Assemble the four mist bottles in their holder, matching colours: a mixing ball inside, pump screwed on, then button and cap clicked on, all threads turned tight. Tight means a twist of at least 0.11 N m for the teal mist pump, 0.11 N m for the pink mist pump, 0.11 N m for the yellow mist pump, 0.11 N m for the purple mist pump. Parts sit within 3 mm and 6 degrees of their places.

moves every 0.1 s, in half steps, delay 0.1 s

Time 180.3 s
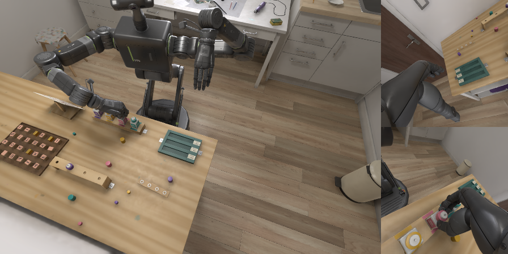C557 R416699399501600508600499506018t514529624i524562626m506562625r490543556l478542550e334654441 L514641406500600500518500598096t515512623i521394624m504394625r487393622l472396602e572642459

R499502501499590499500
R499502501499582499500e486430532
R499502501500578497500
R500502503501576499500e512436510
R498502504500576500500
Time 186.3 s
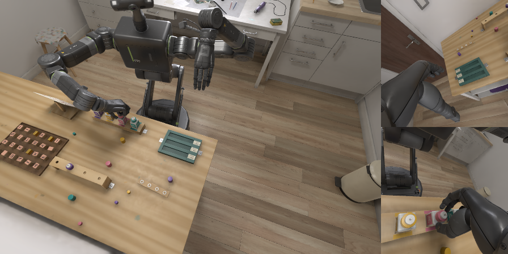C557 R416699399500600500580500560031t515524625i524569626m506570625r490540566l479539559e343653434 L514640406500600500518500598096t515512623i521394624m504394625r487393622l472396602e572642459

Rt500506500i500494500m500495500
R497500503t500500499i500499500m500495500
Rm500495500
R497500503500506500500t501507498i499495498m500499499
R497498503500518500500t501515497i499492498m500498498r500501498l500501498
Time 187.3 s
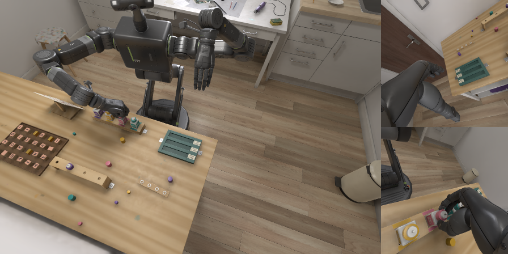C557 R415700399499600500597501524019t513530624i524564626m506563625r490540562l479539556e335650440 L514640406500600500518500598096t515512623i521394624m504394625r487393622l472396602e572642459

R499498501499592499500r500500497l500500498
R499498501499584499500l500500498e493424531
R500498503500578497500r500501497l500501498
R498498504500572497500
R498500504500570500500e515464502
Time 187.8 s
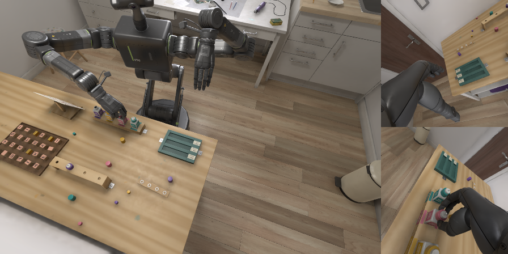C557 R415700399500600499585500447019t514530624i525564626m507563625r490540558l479540553e329634450 L514640406500600500518500598096t515512623i521394624m504394625r487393622l472396602e572642459

R499500501501578501500m499493497r499501499l500501499e513496488
R499498499500586500500
R499498499499594499500
R499498501499606499500t505520494r500502499
R499498501500616500500
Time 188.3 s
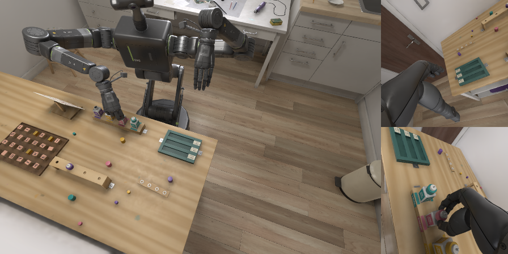C557 R415700399500600500533500405018t514530624i525564626m506562624r490542556l478541551e335629447 L514640406500600500518500598096t515512623i521394624m504394625r487393622l472396602e572642459

R499498501500622500500e604478442
R500500500499622501500
R499500501499622501500e609490453
R497500503501624501500
R497500503503624500500
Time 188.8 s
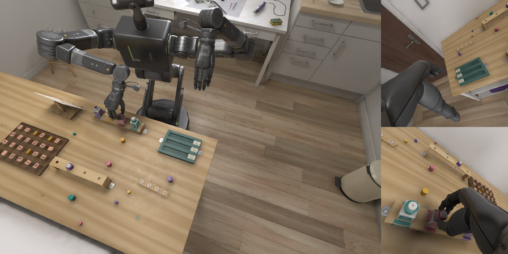C557 R415700399501600499438499421018t514530624i525564626m506562624r490543556l478541551e357626435 L515640406500600500518500598096t515512623i521394624m504394625r487393622l472396602e572642459

R497500503503620500500t506520494i497487496e581500479
R498500504501608501500e575480493
R500498503501588501500e568470503
R500498503500554500500
hold
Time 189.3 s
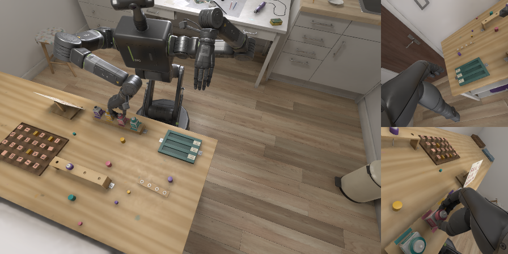C557 R415700399500600499400500504019t515530624i524564626m506562624r490543556l478541551e376624431 L515640406500600500518500598096t515512623i521394624m504394625r487393622l472396602e572642459

R497498503501504499500
hold
hold
Rt504519494m500495498
R499500501501498501500t502509497i499494498m500498499
R499500501500494500500t500499500i500501500m500501500
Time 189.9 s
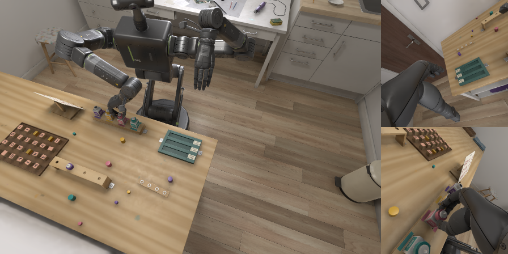C557 R415700399500600499401500513019t515530624i524564626m506562624r490543556l478541551e378623431 L514640406500600500518500598096t515512623i521394624m504394625r487393622l472396602e572642459

R499498501500484500500
R500498503501472499500t500499500i500502500m500502500
R499498501500450500500t500498500i500502500m500502500
R499498501500428500500t500497500i500503500m500504500e478478515
R497498503500406500500t500495500i500505500m500506501r500499502l500498502
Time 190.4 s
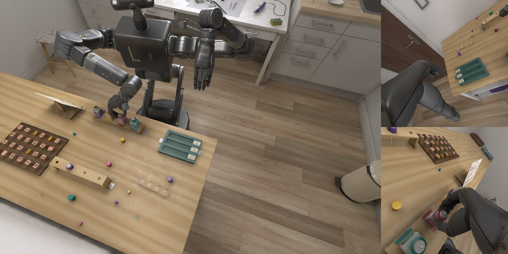C557 R415700399500600500400500493024t515527625i524567626m506564624r490543556l478541551e376622432 L514640406500600500518500598096t515512623i521394624m504394625r487393622l472396602e572642459

R498498504500392500500t500497500i499503500r500498506l500498505
R497498503500386500500r500498504l501498505e427484530
R499498501500386500500r500497504l501500503
R499498501500386500500r500498504l501500502
R500496503500386500500l500500502e398512543
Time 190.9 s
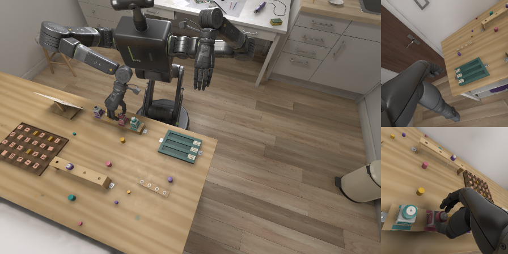C557 R415700399500600500443500418033t515523625i523571626m506570625r490540561l479539556e360617438 L514640406500600500518500598096t515512623i521394624m504394625r487393622l472396602e572642459

R499498501500386500500
R499496501499386499500r500501501l500500502e409524549
R496500501499400499500r500501501e432514544
R497498500499416499500r500501501
R499498501500424500500r500500501
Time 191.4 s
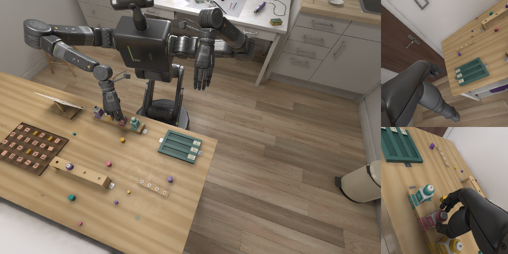C557 R415700399500600500535500406033t515523625i523571626m506570625r490540565l479539559e338622449 L514640406500600500518500598096t515512623i521394624m504394625r487393622l472396602e572642459

R500498500500428500500r500500501
R499498499499430499500e467552500
R499498499499432499500e464584490
R496498501500426500500e468614480
R497498503500418500500e484628471
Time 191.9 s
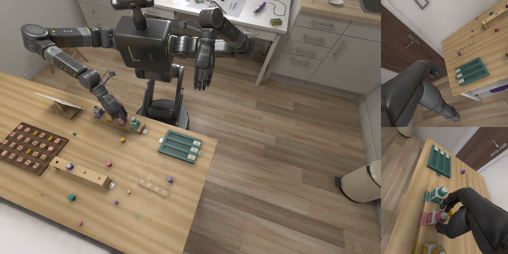C557 R416700399500600499582500443033t515523625i523571626m506570625r490540566l479539559e330631451 L515640406500600500518500598096t515512623i521394624m504394625r487393622l472396602e572642459

R497498503500408500500e507614463
R497502503499398501500
R500498500499390501500
R501498501500396500500
R500498503500410500500e566510453
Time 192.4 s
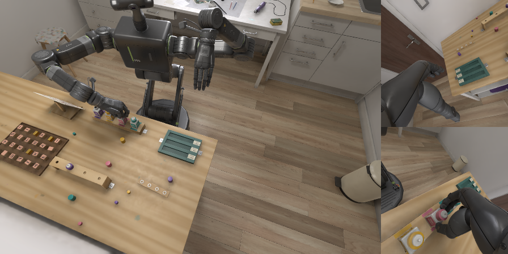C557 R415700399500600500599500511033t515523625i523571626m506570625r490540566l479539559e334655441 L514640406500600500518500598096t515512623i521394624m504394625r487393622l472396602e572642459

R498498504500444500500
hold
hold
hold
hold
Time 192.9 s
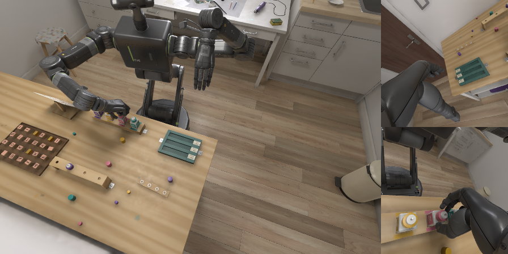C557 R415700399500600500581500559033t515523625i523571626m506570625r490540566l479539559e342656435 L514640406500600500518500598096t515512623i521394624m504394625r487393622l472396602e572642459

R500498500499492501500t500506500i500493499m501495500
R500498503499486501500
R500498503500488500500t500505500i500494500m500495500
Rt500505500i500495500m500495500
Rt500500499i500501500m500495500
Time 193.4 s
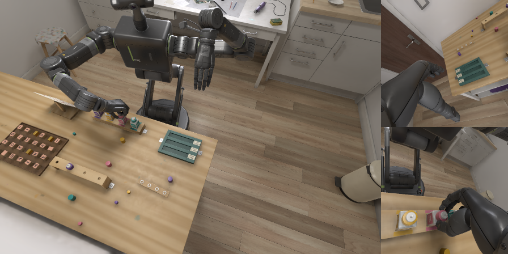C557 R415700399500600500577501564023t515528625i524565625m507565625r490540566l479539559e344656434 L515640406500600500518500598096t515512623i521394624m504394625r487393622l472396602e572642459

Rt500502499i500498499m500499499
R499498501500506500500t500509497i499495498m500497498r500500499
R499498501500518500500t501517496i499491498m499495497r500500497l501500497
R497498503500544500500t501515496i499493498
R497498503497570500500m500494498r500500497e445488537
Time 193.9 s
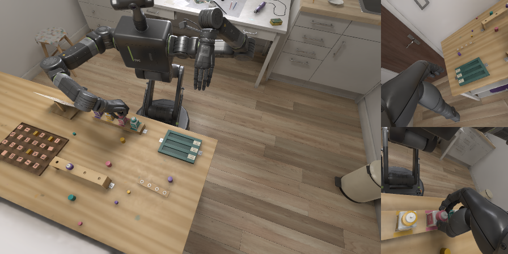C557 R415700399500600500580500560020t515529624i524563625m506563625r490540565l479539559e343656434 L514640406500600500518500598096t515512623i521394624m504394625r487393622l472396602e572642459

R497498503497596500500i499492498r500500497l501500498
R499498501499610499500t503514496m500493498r500500497l500500498e433468557
R499498501500606497500t503516496i498491498m499492497r500500497l500500498e450448552
R499498501500596497500t503518495i498490497m499491497r500500497l500500498
R499498501499586499500l500501498
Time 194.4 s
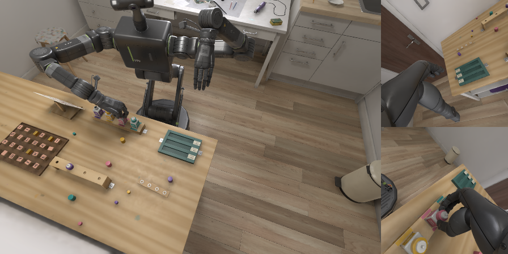C557 R415700399499600500600501495019t515529624i524563625m506563625r490540561l479539555e329650446 L514640406500600500518500598096t515512623i521394624m504394625r487393622l472396602e572642459

R498498504499582499500r500501498l500501498
R498498504500580500500e508446509
R499500501500580500500e523442498
R499500501500584500500r499501499l500501499
R499498501499586499500
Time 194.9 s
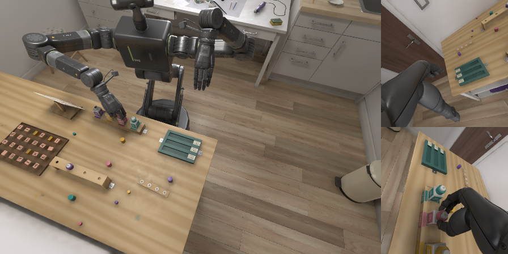C557 R415700399499600500567500425019t515530624i524563625m506563625r491540558l479540552e329636450 L514641406500600500518500598096t515512623i521394624m504394625r487393622l472396602e572642459

R499498501499596499500e552478462
R497498500499608499500r500502499l500501499
R499498501500616500500e597470443
R499500501500620500500
R499500501500622500500e611482449
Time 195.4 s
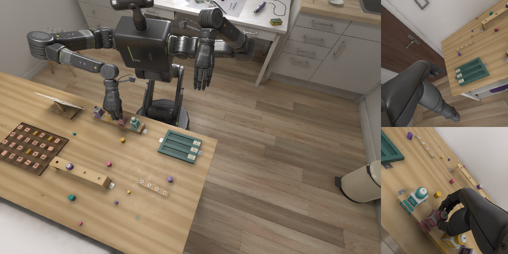C557 R415700399500600499498499400019t515530624i524563625m506563625r490542556l478542551e343630440 L514640406500600500518500598096t515512623i521394624m504394625r487393622l472396602e572642459

R499500501500622500500
R499500501500622500500
R498500504501622499500e587500474
R498500504501616499500e584474491
R498500504500604500500e576466500
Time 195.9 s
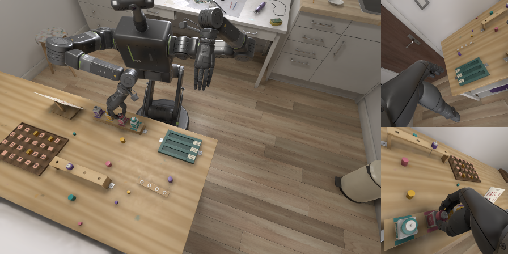C557 R415700399500600499408500460019t514529624i524563625m506563625r490543556l478542551e367629430 L514640406500600500518500598096t515512623i521394624m504394625r487393622l472396602e572642459

R500498503500578500500e557476502
R499498501500542500500
R499498501
hold
hold
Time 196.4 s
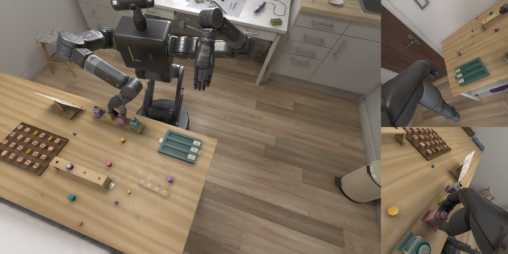C557 R415700399499600499401499514019t514529624i524563625m506563625r490543556l478542551e378624430 L514640406500600500518500598096t515512623i521394624m504394625r487393622l472396602e572642459

hold
hold
hold
hold
R499498501500498500500t502510497i499494498m500495498
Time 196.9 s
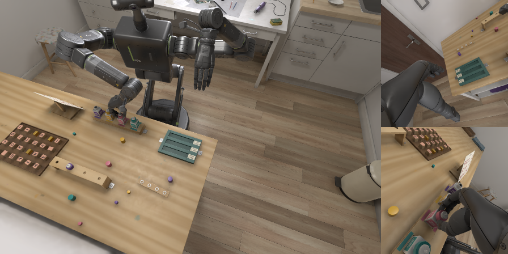C557 R415700399499600500401499514019t515529624i524563625m506563625r490543556l478542551e378624430 L514640406500600500518500598096t515512623i521394624m504394625r487393622l472396602e572642459

R499498501500494500500t500501500i500499500m500499500
R499498501500484500500t500499500i500501500m500501500
R497498503499472499500t500499500i500502500m500502500
R497498503500450500500t500499500i500502500m500503500
R497498503500428500500t500498500i500503500m500503500e475478515
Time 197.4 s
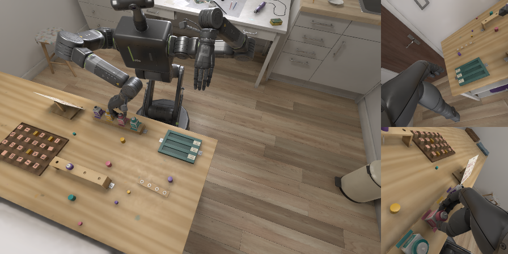C557 R415700399500600499400500503023t515527625i524565626m506564626r490543556l478542551e377623431 L515640406500600500518500598096t515512623i521394624m504394625r487393622l472396602e572642459

R499498501500414500500t500495500i500505500m500506500r500498502l500499501
R499496501500408500500m500504500r500497504l501498505
R499498501500406500500t500498500r500498506l500498504e442484523
R499498501500406500500l501498504
R498498504500408500500l501499504
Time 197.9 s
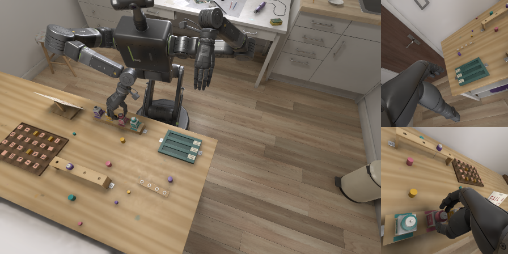C557 R415700399500600500422500437033t515522625i524570626m506570626r490540560l478540554e367619435 L514640406500600500518500598096t515512623i521394624m504394625r487393622l472396602e572642459

R498498504500418500500r500500502l501500504e430502527
R497496503500448500500r500500502
R499498501500478500500r500500502
Rr500500502l500500501
Rr500500502
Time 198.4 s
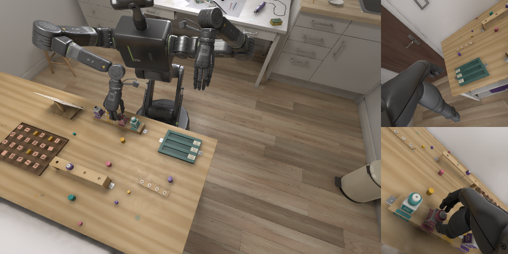C557 R415700399499600500468500405033t515523625i524570626m506570626r490540564l479539559e353618441 L514640406500600500518500598096t515512623i521394624m504394625r487393622l472396602e572642459

R499498501499502499500
hold
hold
hold
R499498501500492500500t500506500i500494500m500494500
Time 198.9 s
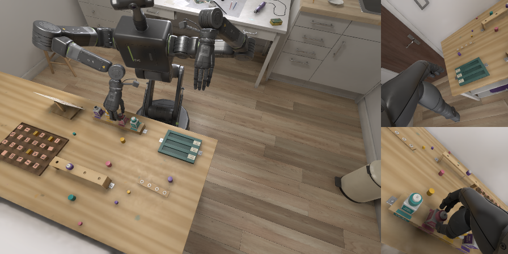C557 R415700399500600499468499405033t515523625i524570626m506570626r490540566l479539560e353619441 L514640406500600500518500598096t515512623i521394624m504394625r487393622l472396602e572642459

R499498501500486500500
R499498501500488500500t500506500i500494500m500494500
Rt500505500i499494500m500494500
Rt500500499i499499500m500494500
Rt500506499i499496499m500498499
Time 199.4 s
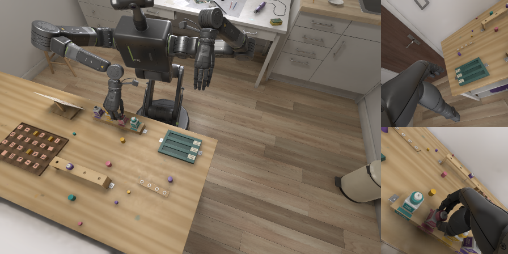C557 R415700399500600500474499403022t515527625i524565626m506564626r490540566l479539560e351619441 L514640406500600500518500598096t515512623i521394624m504394625r487393622l472396602e572642459

R497500503500508500500t501516496i499493498m500495497r500500498l500500498
R497498503500518500500t502520494i499492497m500494496r500500497
R499498501500540500500i499491497r500500497l501500497
R499498501500560500500t502518495i498490497m500492497r500500497e557492480
R500498503500572500500t502517495i498489497m500491497r500500497l501501498
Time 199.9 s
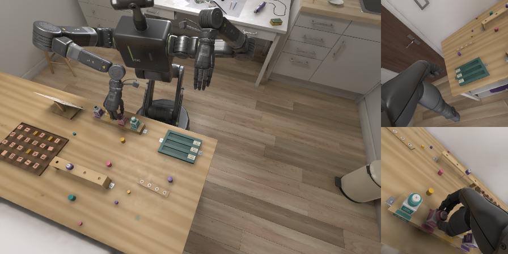C557 R415700399500600500461500408019t515529624i524564626m506563625r490540563l479539557e355619440 L514640406500600500518500598096t515512623i521394624m504394625r487393622l472396602e572642459

R499498501500576500500t502518495r500500497l500500498
R499498501500576500500r500500497l500500498
R497498503500574500500t505518495i498491497l500500498e553508481
R497498503500568500500t507519494i498491497r500501497l500501498
R497498503500562500500t509521494i498490497m499489496l500501498
